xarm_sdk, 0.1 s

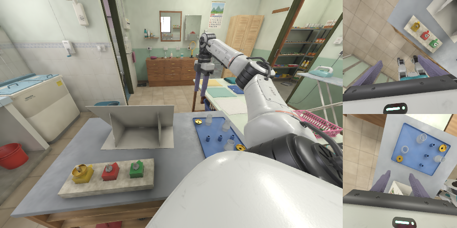R 391 -678 261, 0 1 -100, -82 58 0, 68. L 426 112 391, 0 0 -100, 0 -100 0, 128. Base. Head -52 34. Camera 125 -69 539, 51 -65 -57, -78 -62 0
right.set_servo_cartesian([391.4, -678.2, 261.4, 179.8, 0.5, -125.4])
right.set_gripper_position(450)
left.set_servo_cartesian([425.8, 112.0, 391.3, 179.9, 0.0, 0.1])
left.set_gripper_position(850)
base.move(0.0, 0.0, 0.0)
head.move(-51.6, 34.4)

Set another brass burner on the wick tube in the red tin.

right.set_servo_cartesian([378.4, -705.0, 223.4, 180.1, -0.2, -127.4])
left.set_servo_cartesian([425.7, 111.9, 391.5, 180.0, 0.0, 0.1])
head.move(-51.5, 34.4)
